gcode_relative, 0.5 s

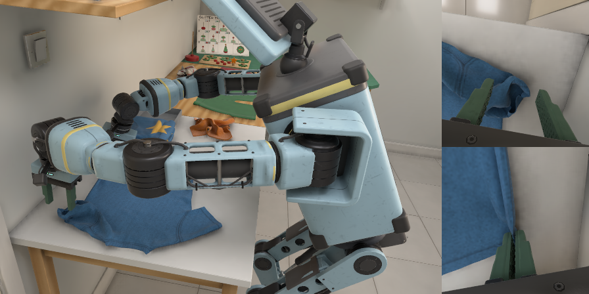R 683 -102 29, 25 5 -97, 95 16 26, 3. L 686 220 76, 5 0 -100, 100 -8 5, 56. Base. Camera 197 889 691, 9 -87 -49, -98 -15 9

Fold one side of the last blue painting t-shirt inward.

T1 G91 G1 X0.0 Y0.0 Z0.0 A0.0 B0.0 C0.0 S6.0
T2 G91 G1 X0.6 Y-2.2 Z-36.4 A0.4 B0.3 C-0.3 S56.0
